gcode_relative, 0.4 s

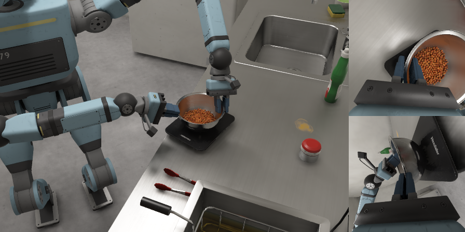R 497 427 105, 17 92 -35, -6 -34 -94, 3. L 531 590 85, 48 -16 -86, -22 -97 5, 16. Camera 1401 62 956, -69 28 -67, 38 92 -1

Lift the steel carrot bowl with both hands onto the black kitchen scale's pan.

T1 G91 G1 X0.2 Y-0.3 Z-0.3 A0.1 B-0.1 C-0.3 S44.5
T2 G91 G1 X-0.1 Y0.0 Z0.0 A0.0 B0.0 C0.0 S49.7
